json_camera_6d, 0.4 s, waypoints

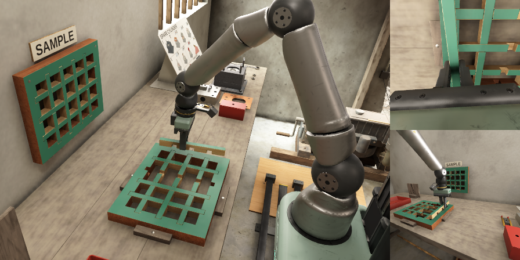R -38 48 1087, -7 84 53, -18 52 -84, 15. Camera 690, 7 -84 -53
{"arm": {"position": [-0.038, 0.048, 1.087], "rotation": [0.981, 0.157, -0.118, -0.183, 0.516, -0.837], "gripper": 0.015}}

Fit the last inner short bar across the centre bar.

{"arm": {"position": [-0.067, 0.093, 1.015], "rotation": [0.965, 0.197, -0.171, -0.249, 0.500, -0.829], "gripper": 0.000}}
